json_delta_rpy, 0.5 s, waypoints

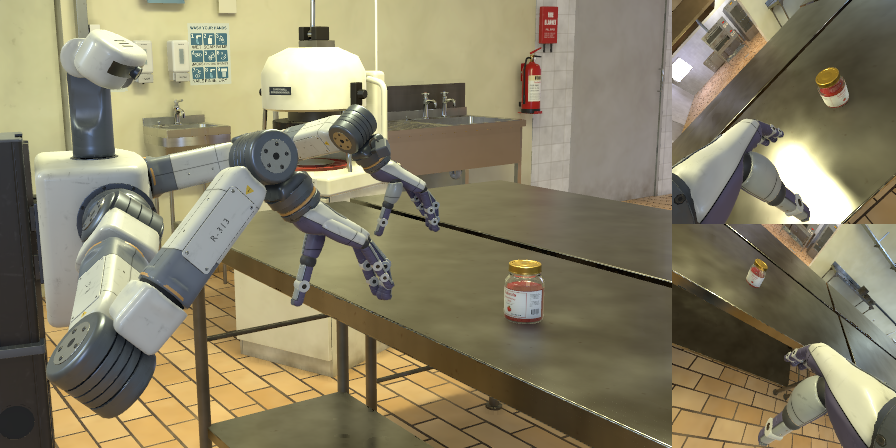R 332 -463 168, 0 0 -100, 100 0 0, 96, tips 15 -12 123, 21 106 124, 4 106 125, -13 107 122, -28 104 102. L 623 -48 156, 0 0 -100, -100 0 0, 96, tips 15 12 123, 21 -106 124, 4 -106 125, -13 -107 122, -28 -104 102. Base. Camera -45 -1526 497, 33 92 -20, 94 -34 -2

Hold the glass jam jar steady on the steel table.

{"right": {"position": {"x": 45.5, "y": 14.9, "z": -60.6}, "rotation": {"roll": 5.3, "pitch": -14.1, "yaw": -2.7}}, "left": {"position": {"x": 23.5, "y": -9.6, "z": -13.0}, "rotation": {"roll": -10.1, "pitch": -1.0, "yaw": 2.0}}}
